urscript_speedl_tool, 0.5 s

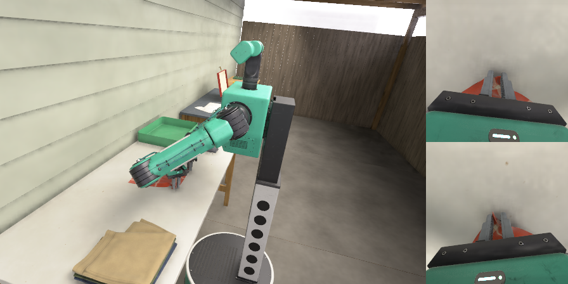R -74 825 1429, 0 100 0, 49 0 -87, 16. L -133 825 1208, 1 100 1, -87 1 -49, 16. Base. Camera 845, 4 40 92, 100 -10 0

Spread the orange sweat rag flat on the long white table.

speedl(in_tool([0.017, 0.000, 0.004, -0.01, 0.00, 0.00]), a=5) # right
rq_move(169) # right
speedl(in_tool([0.016, 0.000, 0.002, 0.00, 0.00, 0.00]), a=5) # left
rq_move(169) # left
set_base([0.000, 0.000, 0.000])
